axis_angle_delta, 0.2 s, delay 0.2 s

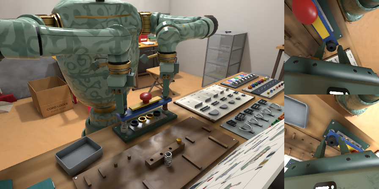R 405 -117 914, -1 0 -100, -70 72 1, 39. L 411 81 913, 0 0 -100, -71 70 0, 39. Base. Camera 857 -382 1199, -71 55 -43, 62 78 -2

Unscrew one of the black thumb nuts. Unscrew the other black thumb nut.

right position: 0.0 0.0 0.0; rotation: -0.01 0.00 -1.00 52.1
left position: 0.0 0.0 0.0; rotation: 0.01 0.00 -1.00 52.3
base: 0.0 0.0 0.0
